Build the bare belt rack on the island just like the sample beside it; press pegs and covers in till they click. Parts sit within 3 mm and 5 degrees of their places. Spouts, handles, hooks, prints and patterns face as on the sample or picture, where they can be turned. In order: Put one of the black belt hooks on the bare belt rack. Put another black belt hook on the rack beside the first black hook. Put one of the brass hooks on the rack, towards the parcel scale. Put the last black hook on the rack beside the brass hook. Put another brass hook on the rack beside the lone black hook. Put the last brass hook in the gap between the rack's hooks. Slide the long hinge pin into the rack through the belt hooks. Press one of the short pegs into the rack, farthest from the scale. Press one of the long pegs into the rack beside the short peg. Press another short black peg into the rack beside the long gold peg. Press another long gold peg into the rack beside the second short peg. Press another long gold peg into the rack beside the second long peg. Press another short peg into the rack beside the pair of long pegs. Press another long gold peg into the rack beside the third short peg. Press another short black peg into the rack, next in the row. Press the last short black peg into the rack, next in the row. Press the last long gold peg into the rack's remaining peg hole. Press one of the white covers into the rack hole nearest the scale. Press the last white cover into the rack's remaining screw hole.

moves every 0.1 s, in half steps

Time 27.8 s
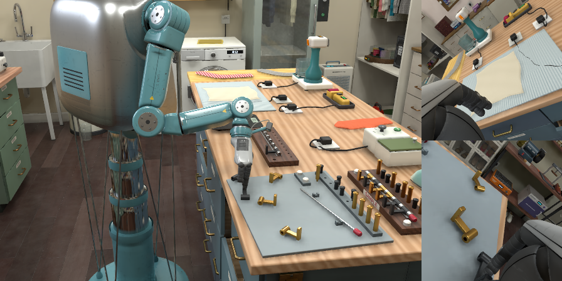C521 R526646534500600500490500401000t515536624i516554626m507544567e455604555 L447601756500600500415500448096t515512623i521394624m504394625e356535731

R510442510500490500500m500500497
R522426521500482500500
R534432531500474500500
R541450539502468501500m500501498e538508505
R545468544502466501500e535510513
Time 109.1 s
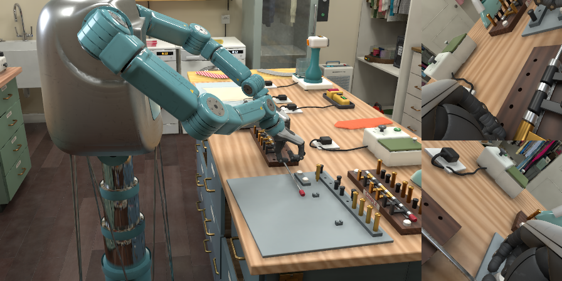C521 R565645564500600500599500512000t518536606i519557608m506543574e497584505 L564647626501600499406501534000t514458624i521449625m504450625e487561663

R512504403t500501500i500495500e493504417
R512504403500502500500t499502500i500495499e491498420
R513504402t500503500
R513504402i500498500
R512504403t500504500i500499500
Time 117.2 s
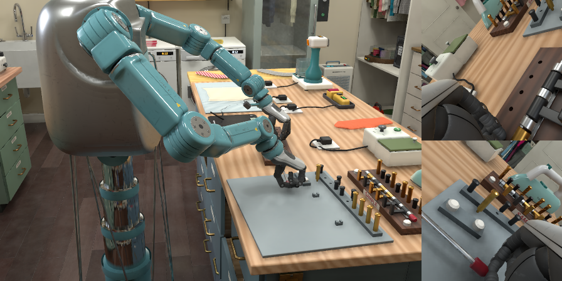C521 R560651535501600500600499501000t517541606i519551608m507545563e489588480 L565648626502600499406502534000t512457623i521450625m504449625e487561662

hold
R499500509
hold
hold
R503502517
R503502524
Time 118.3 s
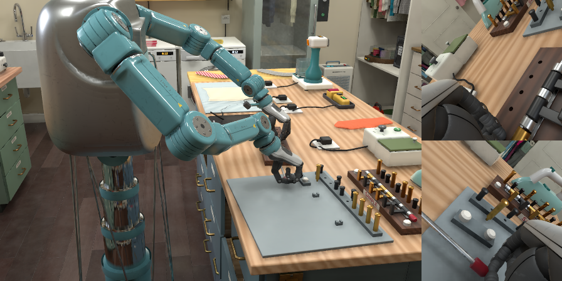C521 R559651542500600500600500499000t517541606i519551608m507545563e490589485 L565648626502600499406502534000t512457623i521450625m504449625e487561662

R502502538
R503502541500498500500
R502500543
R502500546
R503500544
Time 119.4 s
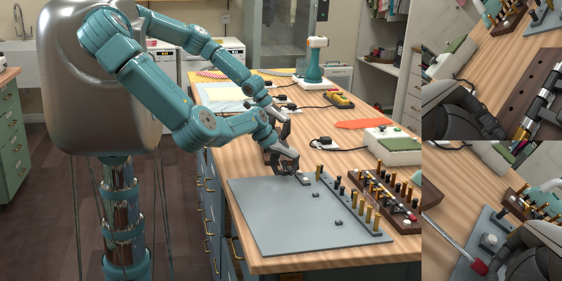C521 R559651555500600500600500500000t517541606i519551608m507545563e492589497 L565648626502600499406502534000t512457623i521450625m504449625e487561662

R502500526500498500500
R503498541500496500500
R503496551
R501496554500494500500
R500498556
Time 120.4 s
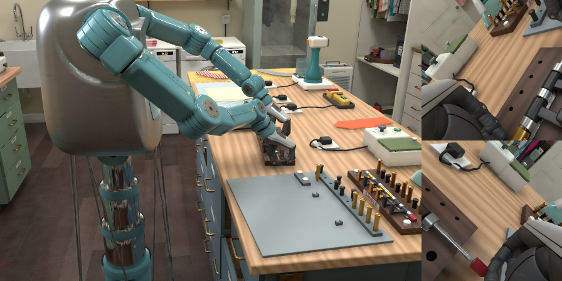C521 R559651573500600500600500503000t517541606i519551608m507545563e494587514 L565648626502600499406502534000t512457623i521450625m504449625e487561662

R501500554e514474542
R501498554t503513492e513472544
R499500553500496500500i503486490e508474547
R500500552e505474548
R499500543e502478543
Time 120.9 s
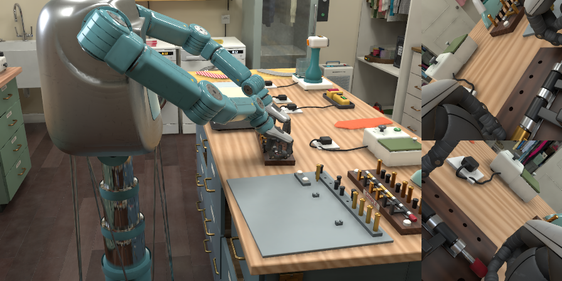C521 R559650585500600499600500506000t517542606i519551608m507545563e497580525 L565648626502600499406502534000t512457623i521450625m504449625e487561662

R500500534e499484533
R499500529i503487491e498486528
R499502526i503486490e497488525
Re498492516
R498500516
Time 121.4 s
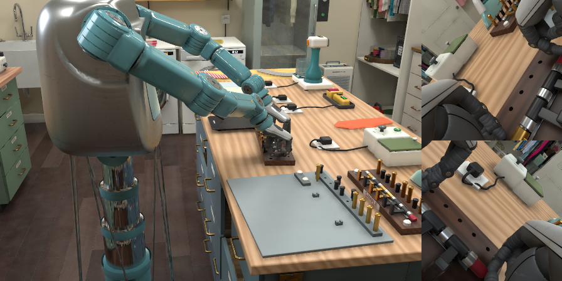C521 R560650589500600499600500506000t517542606i519551608m507545563e497577531 L565648626502600499406502534000t512457623i521450625m504449625e487561662

hold
hold
R499500502 L487514505t504499500i500501500m500501500
R501498488i503487490 L487492505t503507501i500493501m500493501
R500492473t502504500i501496498m500500502e516502453 L492456504t502516501i500485501m500485501
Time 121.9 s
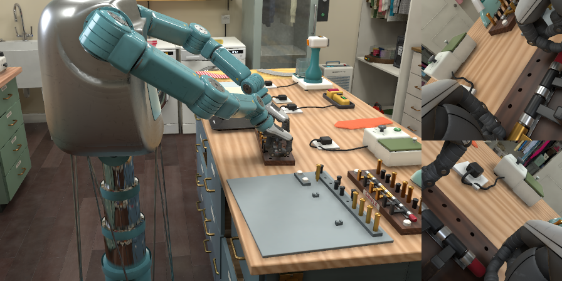C521 R560650588500600500600500507000t517542606i519550608m507545563e498578527 L563647627500600500406500534000t513456623i521448625m504447625e487560664

R499480460t499486508i497516507m500497505e524492441 L497420500t502519502i500482501m500487500
R498462457t498470510i496532509m500498508e528486436 L498404499t501515501i500487500m500489500
R501448461t497472507i496531506m500500509 L497408500t500507500
R501440467t497482502m500501506 L495408507t500502500
R500436468t499492500 L489408512500498500500t500499500i500501500m500500499
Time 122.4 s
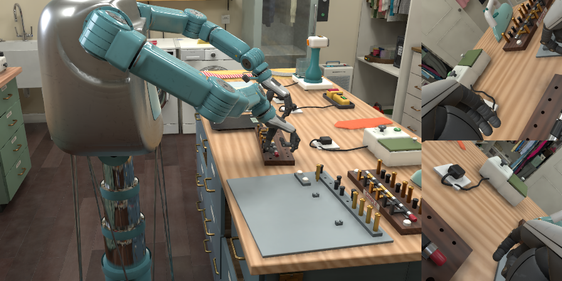C521 R560638577500600500600500507036t514512615i515583616m507544574e504575511 L562621628500600500406500534030t515476625i521431626m504431626e484547673

R500434468 L477410525500496500500t500505500i500495500m500495500
R501438467 L462418539499492502500t500510500i500490500m500489500
R500448473t501499500 L448438556499488502500t500515500i500486500m500485500
R499462480e510478473 L436458570500486500500
R500480490 L430470578500486500500
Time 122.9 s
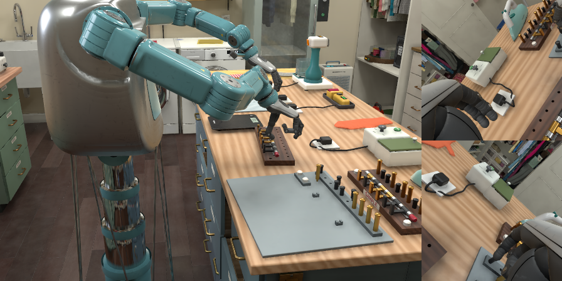C521 R560624570500600500600500507040t515509615i515584616m507544574e508569500 L549604642501600500403501524058t515490625i521417626m504416625e470538686

L431476576499486502500
L446482560499488502500
L461488541502492501500
L481496521502496501500
hold
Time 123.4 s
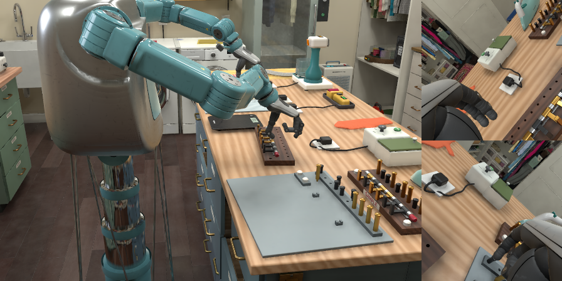C521 R560623570500600500600500507040t515509615i515584616m507544574e508569500 L538600653501600500401501517060t515491625i521416626m504415625e453536694

R500500500
hold
L500500500
hold
R498500499
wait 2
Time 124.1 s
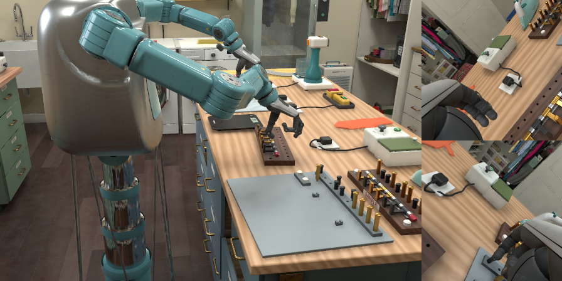C521 R559623570500600500600500507040t515509615i515584616m507544574e508569500 L539600653500600500401500517060t515491625i521416626m504415625e454536694

hold
Rt500500501i500501502m500500501
Rt501496505i501506506m499501512
Rt503488507i504514508m498509532
Rt501483506i505514506m499538546
Rt498484503i506510503m501559536
Rt500491501i505504501m502545517
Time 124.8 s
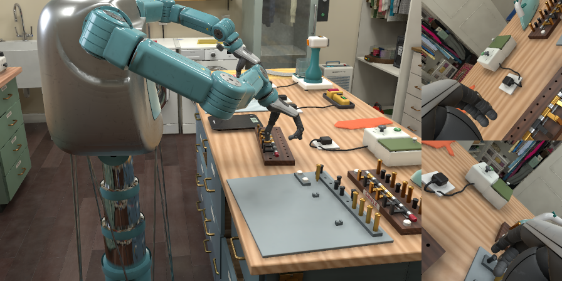C521 R559623570500600500600500507083t516492623i520602625m505578623e508569500 L539600653500600500401500517060t515491625i521416626m504415625e454536694

Rt499496499i504504499m502527502
Rm500511499
Rt499499500m500507500
Rm500503500 B500500501
B501502507
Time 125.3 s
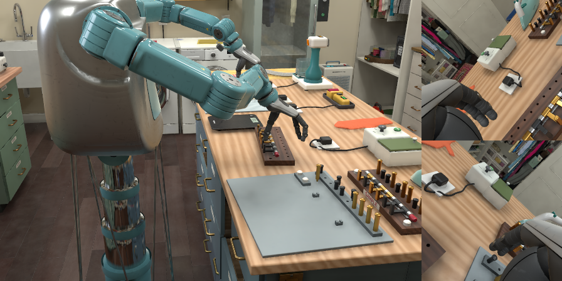C521 R559623570500600500600500507096t515487623i524602626m506606625e508569500 L538600653500600500401500517060t515491625i521416626m504415625e453536694

B502505518
B502508530
B503512541
B504514550
B505516559
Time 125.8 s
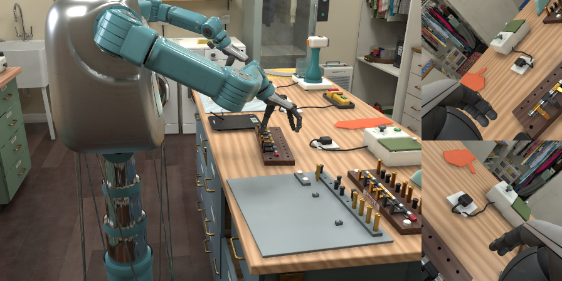C521 R558623592500600500598500520096t515488623i524602626m506606625e516569516 L527600672500600500400500504060t515491625i521416626m504415625e437536702

B505518566
B506520570
B506521573
B506521575
B505521575
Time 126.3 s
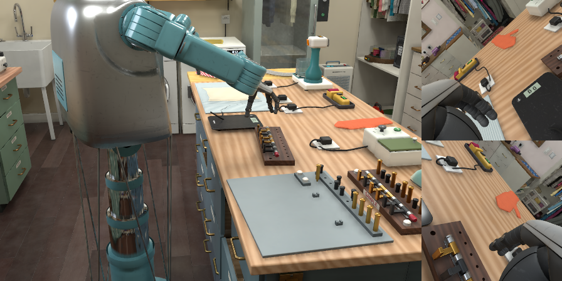C521 R546623639500600500589500546096t515488623i524602626m506606625e527569554 L494600707500600500403500476060t515491625i521416626m504415625e400536711

B505520572
B505519568
B505517562
B504515554
B504512544
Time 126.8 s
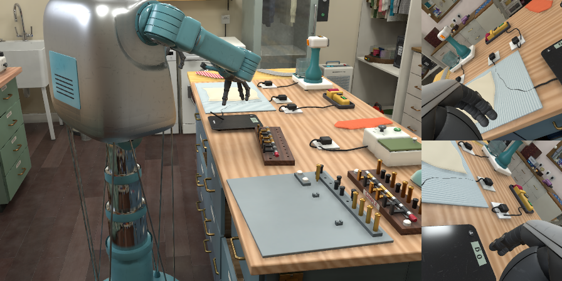C521 R526623674500600500576500565096t515488623i524602626m506606625e526569590 L459600728500600500411500454060t515491625i521416626m504415625e364536710

B503509534
B502506523
B501503512
hold
hold
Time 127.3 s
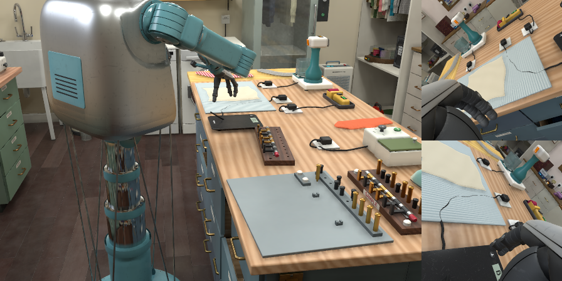C521 R515623687500600500569500572096t515488623i524602626m506606625e525569600 L444600735500600500416500446060t515491625i521416626m504415625e353536707

hold
hold
hold
hold
hold
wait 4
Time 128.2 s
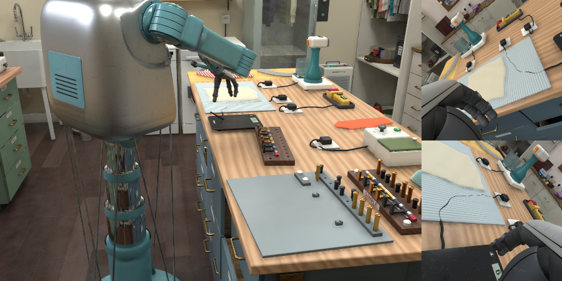C521 R516623687500600500569500572096t515488623i524602626m506606625e525569600 L444600734500600500416500446060t515491625i521416626m504415625e354536707

hold
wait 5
R510500483500502500500t500510502i500498500m500495500
R523502460498504499500t500515502i500492500m500489500
R540502433497506498500t500515501i500492499m500488500
R551502414497506498500t500511500m500488500
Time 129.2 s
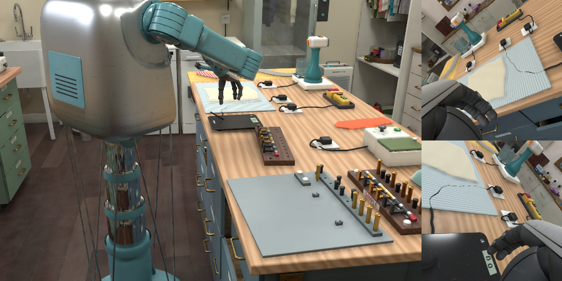C521 R522624676501600499571500570076t515503625i524592626m506595625e529569593 L444600735500600500416500446060t515491625i521416626m504415625e354536707

R555504404497508498500t500509499i500493499m500488500e547494416
R555504402497508498500t500512500i500489500m500488500e541490414
R555504404497508498500t500512500i500488500m500488500e535488412
R556504403497510498500t500511500i500488500m500488500e529486410
R556504403497510498500t500509500i500488500m500488500e525482410
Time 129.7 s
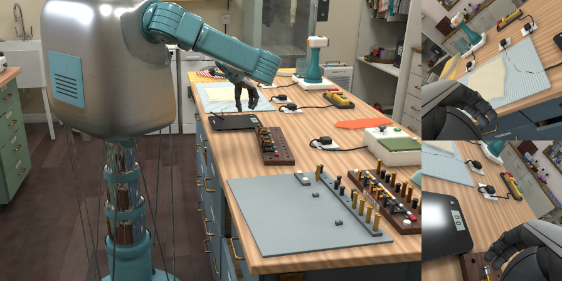C521 R537625650503600496577500564042t515519625i524577625m506576625e540567569 L444600734500600500416500446060t515491625i521416626m504415625e354536707

R556504403495508497500t500509500i500488500m500488500e519478411
R556504403495508497500t500509500i500490500m500495500
R556504403496508499500t500503500i500495500m500495500
R556502403496508499500t500504500i500497500m500496500
R556502403497510498500t500505498i500497499m500496499
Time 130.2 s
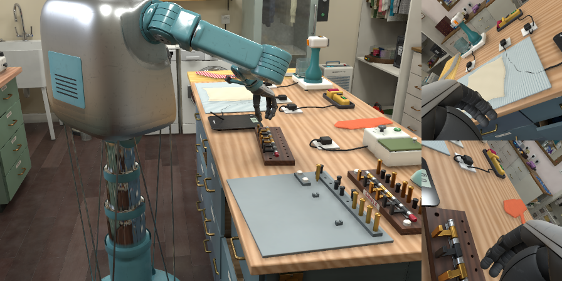C521 R552625624505600493581500558022t515528625i524565625m506565625e543560545 L444600734500600500416500446060t515491625i521416626m504415625e354536707

R555504404497510498500t500502500i500499500m500499500
R555504404495508497500
R558504404495508497500
R558504404497508498500
R556502403497510498500
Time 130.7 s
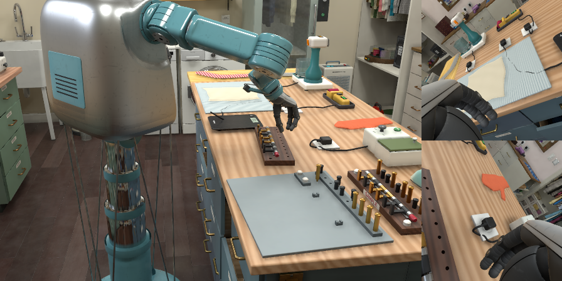C521 R566626600507599489585500552021t515529625i524565625m506565625e539550524 L444600734500600500416500446060t515491625i521416626m504415625e354536707

R556502403496510499500
R556504403496508499500
R558504404497508498500
R555508404497508498500
R555508404497508498500
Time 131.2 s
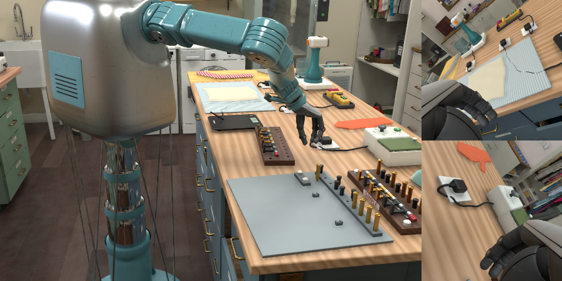C521 R582628571507599485590500544021t515529625i524565625m506565625e533539512 L444600734500600500416500446060t515491625i521416626m504415625e354536707

R554512406495508497500
R553514410495508497500
R551522414496508499500
R547528420497508500500
R533534443498506499500
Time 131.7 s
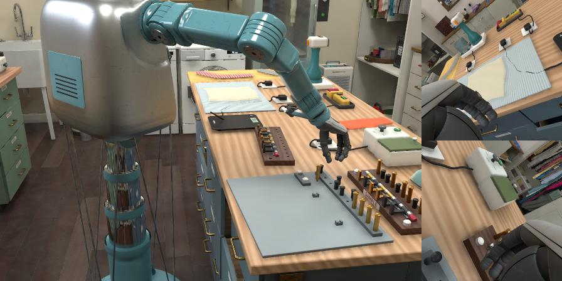C521 R595632550507598482592501538021t515529625i524565625m506565625e531537509 L444600734500600500416500446060t515491625i521416626m504415625e354536707

R519534467
R508524486
R502508497498500499500
hold
hold
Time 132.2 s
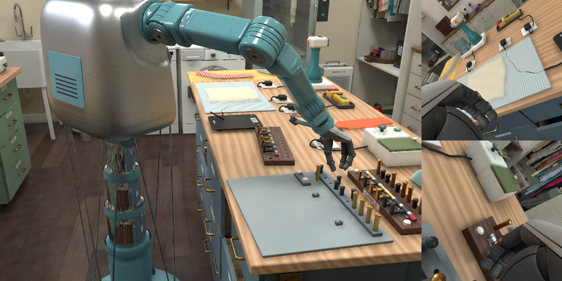C521 R597637545508598481593500537021t515529625i524565625m506565625e532539511 L444600734500600500416500446060t515491625i521416626m504415625e354536707

R501516498
R502534494
R501542491
R501538491t500503500i500497500m500497500
R502526494t500506500i500495500m500495500
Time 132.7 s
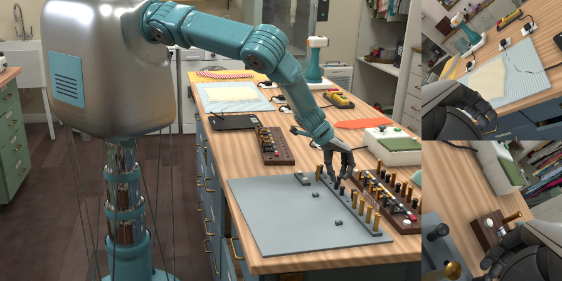C521 R598646544508598481593500537018t515531625i524563626m506563625e533544513 L444600734500600500416500446060t515491625i521416626m504415625e354536707

R500512497i500495500m500495500
Rt500505500i500494500m500495500
Rt500505500i500494500m500495500
Rt500505500i500494500m500495500
Rt500500499i500494500m500500499
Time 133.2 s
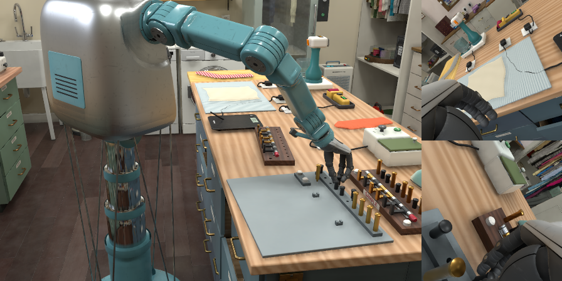C521 R598646543508598481593500537005t515536625i524555626m506557626e534545514 L444600734500600500416500446060t515491625i521416626m504415625e354536707

Rt500505498i500498499m500498498
Rt501510497i499497498m500496498
Rt501512496i499497498m500495498
Rt501509497i499497498
hold
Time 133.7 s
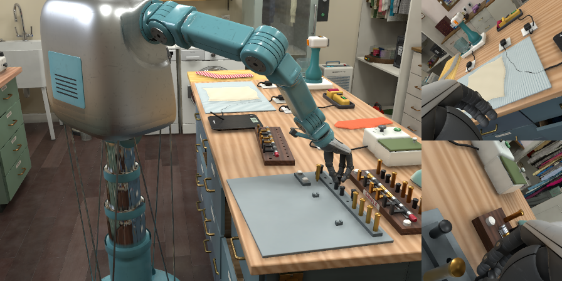C521 R598646543508598481593500537003t515538624i524555625m507557625e534545514 L444600734500600500416500446060t515491625i521416626m504415625e354536707

hold
R500496500i499496499
R500492500
R500486500m499494498
R500480500t501509498
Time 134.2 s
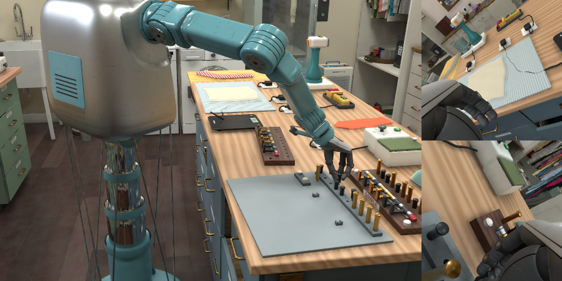C521 R598644543508598481593500537003t515538624i524555625m506557625e533544513 L444600734500600500416500446060t515491625i521416626m504415625e354536707

R499470502t501509497
R495458507
R487446522500502500500i498495498
R477438543500504500500t501509497
R463446562500504500500
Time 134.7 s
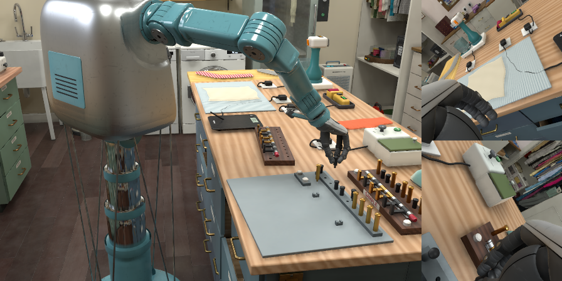C521 R594631550508598481593500536003t515538624i523555625m506556625e531536509 L444600734500600500416500446060t515491625i521416626m504415625e354536707

R456462576501504498500t501510497
R451478583501506498500m500494497
R448490588501506498500
R448496591501506498500
R448504591501506498500
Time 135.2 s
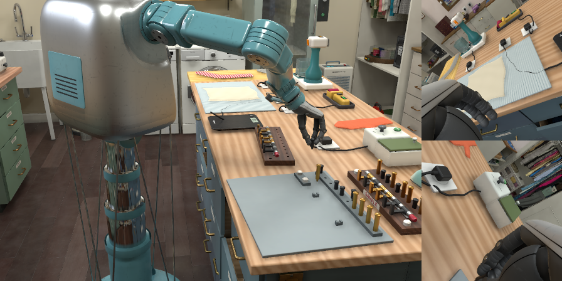C521 R580627573509598481595498531003t516538624i523555625m506556625e534541513 L444600734500600500416500446060t515491625i521416626m504415625e354536707

R449512589500506500500
R450520585500506500500
R456534576501506498500
R463548562e512558560
R476552537498502499500e507542546
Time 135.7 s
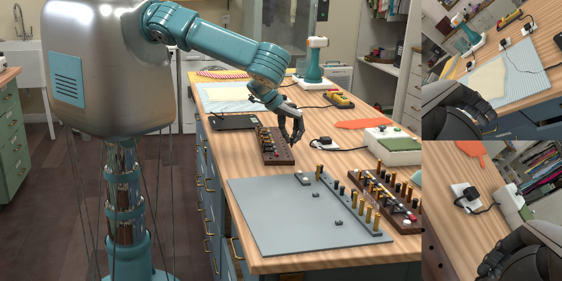C521 R569634592508598481596497526003t516538624i523555625m506556625e539556527 L444600735500600500416500446060t515491625i521416626m504415625e354536707

R490544517
R497526505
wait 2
R500500500
R500502500t500510497m500495498
R499510502
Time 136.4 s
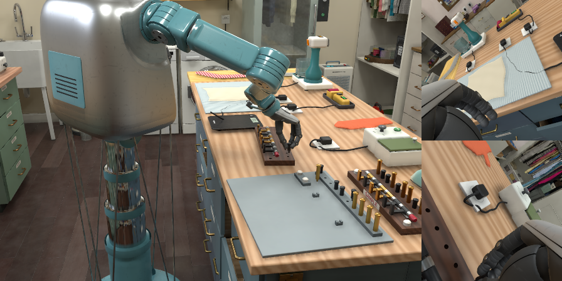C521 R568640594509598480597497526003t516538624i523555625m506556625e539560531 L444600734500600500416500446060t515491625i521416626m504415625e354536707

R497518505
R497518505
R499516502
R500514497
R500512497
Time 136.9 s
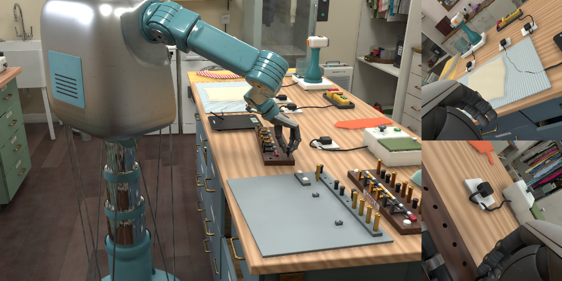C521 R568644595509598481597496526003t515538624i523555625m506556625e538563533 L444600734500600500416500446060t515491625i521416626m504415625e354536707

hold
hold
hold
R500510497t500514495i499493498m499493497
R499514494t500515494i499493497
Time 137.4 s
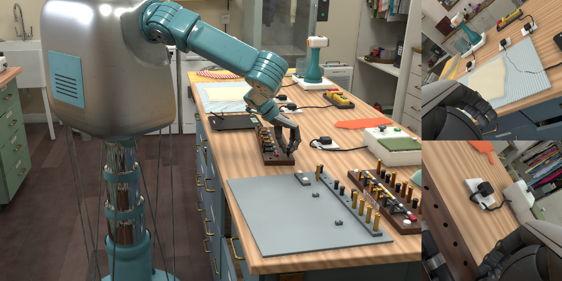C521 R568645595509598481596496526002t515538624i524554625m506556625e538563533 L444600734500600500416500446060t515491625i521416626m504415625e354536707

R500518493m500492496
R500524493
R499528494
R497532493t502515495
R497532490
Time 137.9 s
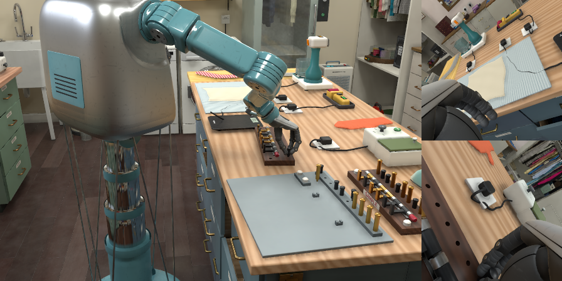C521 R568646595510598481596495526001t514539623i524553624m507557624e538564533 L443600735500600500416500446060t515491625i521416626m504415625e354536707

hold
hold
hold
R500512497t503514496m499493498
R500500500t502510497i499496499m499495499
R502498501t501503499i499498499m500498499
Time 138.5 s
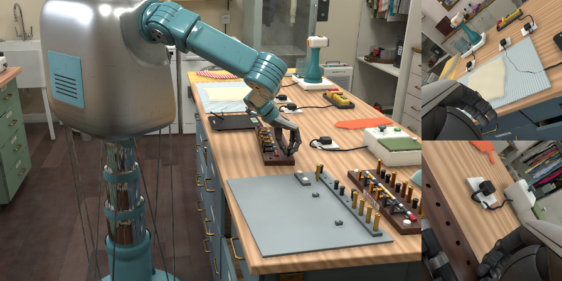C521 R568646595509598481596496526001t514539624i524554625m506557625e538564533 L444600734500600500416500446060t515491625i521416626m504415625e354536707

R502498501t500499499i500500499m501500499
R500496500t500499499i500501499m501501499
R500494500t500499500i500502500m500502500
R501488498506500502500t500498500i500502500m500502500
R502482497512500504500t500497500i500503500m500503500
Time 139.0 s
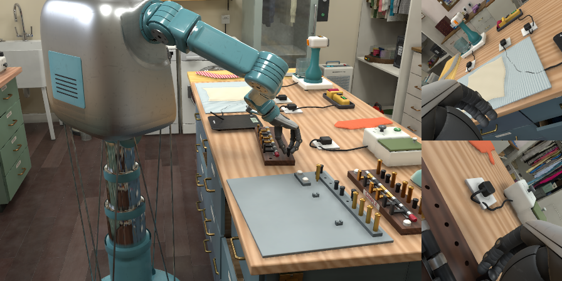C521 R568645595508598482597497526007t514536623i524556624m506560625e538563532 L444600735500600500416500446060t515491625i521416626m504415625e354536707

R502478494519500508500
R501472491524500512500
R500476493520500509500
R501482496515500506500t501500501i499500501m500498501
R501488498509500504500t501502501i499498501m500496501
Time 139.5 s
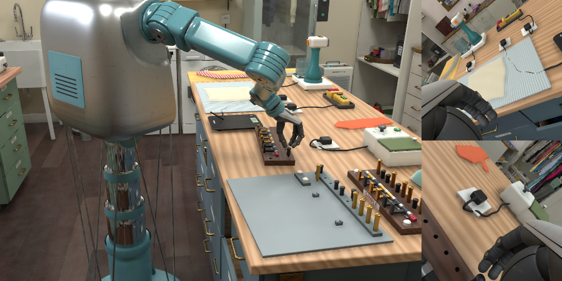C521 R568639594501600499597499526011t514534623i524559625m507561625e537555524 L444600734500600500416500446060t515491625i521416626m504415625e354536707

Ri499497501m500496500
R500502500t501504500i500495500m500494500
R500504500t501504500i500494500m500495500
R500506500t500504500i500494500m500495500
R500506500t500504501m500495500
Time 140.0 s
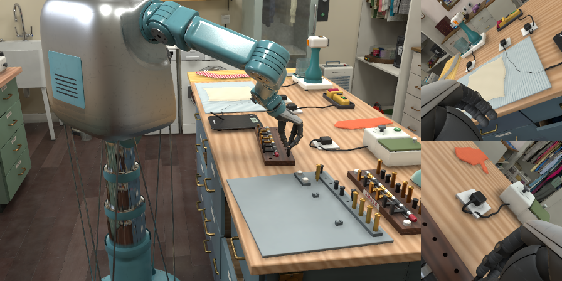C521 R568638594500600501597500526000t515539624i524553626m507554626e537554523 L444600734500600500416500446060t515491625i521416626m504415625e354536707

Rt500504500
Rt500502499i500498499m500498499
Rt500505498i499497498m500497498
Ri499498499
hold
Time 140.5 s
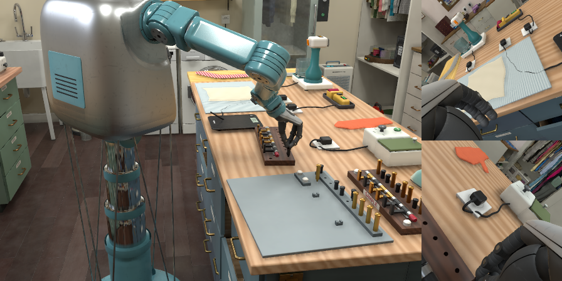C521 R568639594500600500597500526000t515541624i524550625m507550625e537555523 L444600734500600500416500446060t515491625i521416626m504415625e354536707

R499504502
R500506503
R500508503
R500510500
R498514496
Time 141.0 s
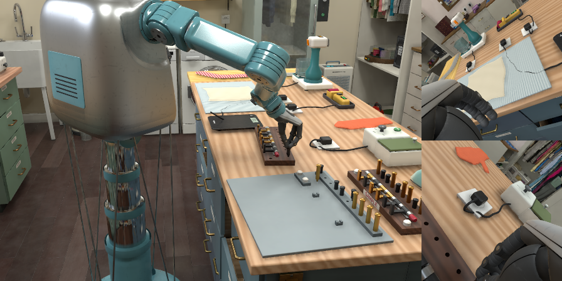C521 R568640594500600501597500526000t515541624i523550625m507549624e537556524 L444600734500600500416500446060t515491625i521416626m504415625e354536707

R496516492t501508498i499496499m499498500
R494526491
R494534491t501508497
R495532489t500506498i499497499
Ri499494498
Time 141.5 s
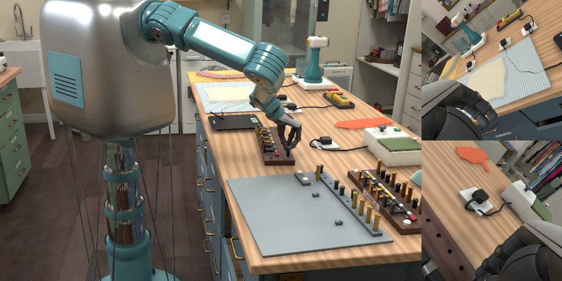C521 R568641594501600501597499526000t516541624i524550626m506547623e537556524 L444600734500600500416500446060t515491625i521416626m504415625e354536707

hold
hold
R500516493
R503508492
R505500496
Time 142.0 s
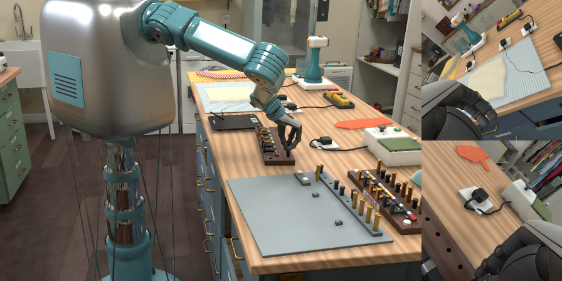C521 R568641593500600501597499526000t515541624i525549625m506547624e537556523 L444600734500600500416500446060t515491625i521416626m504415625e354536707

R504488498
R502476497t500503499i499500500m501503501
R505464493498498499500t500494500i501509501m501510501
R512454472496496499500t500489500i501514501m500515501
R519452449491496499500t500489500i500513500
